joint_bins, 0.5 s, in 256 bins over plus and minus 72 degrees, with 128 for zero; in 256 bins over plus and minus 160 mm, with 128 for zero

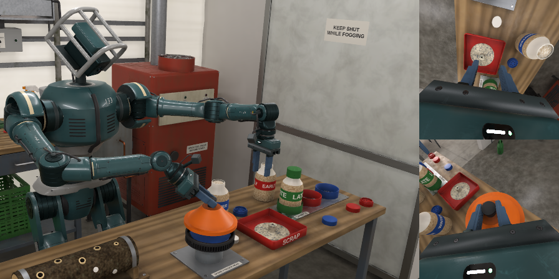R joints 75 5 -80 74 -126 44 24, 593 161 205, 51 61 -60, 77 -63 1, 28. L joints 89 46 -73 57 -99 103 -82, 573 403 251, 1 -2 -100, -100 4 -1, 46. Torso joints 436. Base. Camera 1513 -702 797, -71 64 -30, 66 75 6

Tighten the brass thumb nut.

122 127 126 124 123 122 128 0 128 128 128 128 128 128 128 106 128 128 128 128
